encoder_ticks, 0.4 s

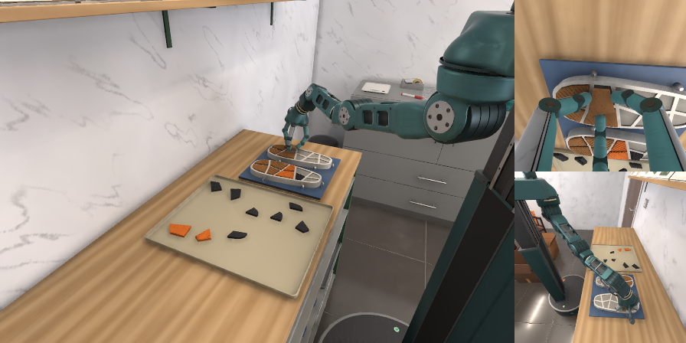R joints 67 65 30 22 -59 159, 391 -569 60, 13 10 -99, -67 74 -2, 36, tips 0 -24 152, 24 14 152, -24 14 152. Torso joints 601. Base. Camera 416 602 622, 9 -85 -51, -99 -11 1
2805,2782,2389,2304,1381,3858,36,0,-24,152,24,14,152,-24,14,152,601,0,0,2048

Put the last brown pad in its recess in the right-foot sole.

2806,2778,2384,2307,1389,3853,21,0,-22,151,23,12,152,-22,12,151,601,0,0,2048
